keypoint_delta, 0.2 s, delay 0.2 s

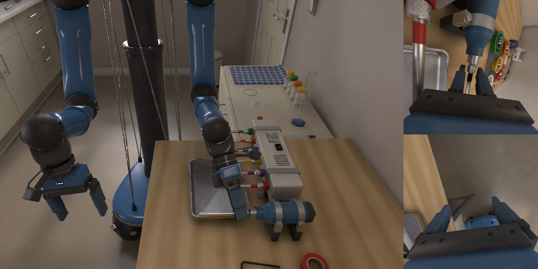R -285 564 400, 18 97 -18, -98 18 -2, 94. L 107 587 415, 28 66 -70, 2 -73 -68, 27. Camera 1520, 1 62 78, 100 -1 0

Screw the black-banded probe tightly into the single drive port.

R500500500 L499501500501517518502479482
